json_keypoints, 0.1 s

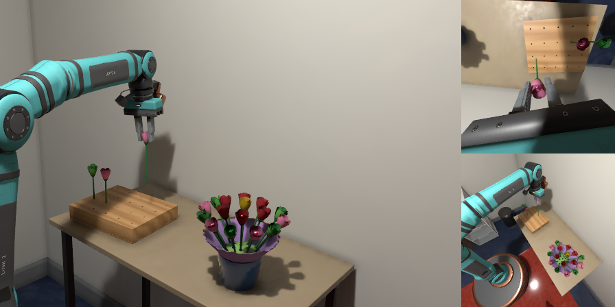R 708 -2 287, 4 -8 -100, -1 100 -8, 27. Base. Camera -539 -761 735, 88 34 -32, 38 -93 6
{"arm": {"points": [703.0, 8.2, 406.2, 708.5, -25.0, 288.7, 708.2, 21.5, 284.8]}, "base": [0.0, 0.0, 0.000]}

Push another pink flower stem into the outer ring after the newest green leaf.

{"arm": {"points": [702.2, -63.9, 414.0, 697.5, -103.2, 298.6, 696.8, -59.4, 292.2]}, "base": [-0.1, 0.1, 0.000]}
